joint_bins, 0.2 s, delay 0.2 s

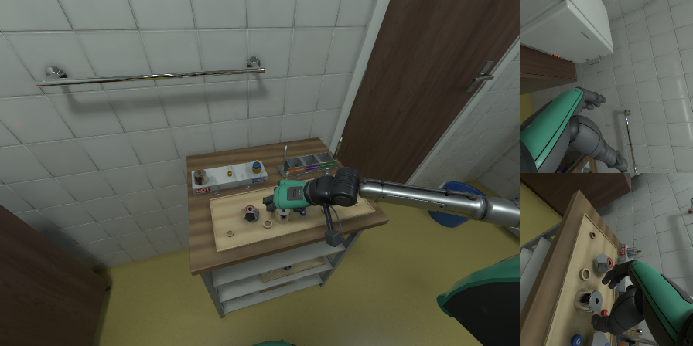R joints 44 74 -64 124 54 -34 -21, 445 -201 71, 40 -15 -90, 37 93 0, 55, tips 15 12 124, 24 82 125, 6 82 125, -10 40 66, -21 39 60. L joints -15 16 95 141 97 -79 94, 245 471 440, 85 -50 17, -53 -75 41, 96, tips 15 12 123, 21 -106 124, 4 -106 125, -13 -107 122, -28 -104 102. Torso joints 271. Base. Head -16 38. Camera 124 -24 549, 69 -22 -69, -27 -96 3

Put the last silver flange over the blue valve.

126 125 127 123 126 132 126 147 128 128 128 128 128 128 128 128 128 128 128 128 128 128 128 128 128 128 128 128 128 128 255 128 128 128 128 128 128 128 128 128 128 128 128 128 128 128 128 128 128 128 128 128
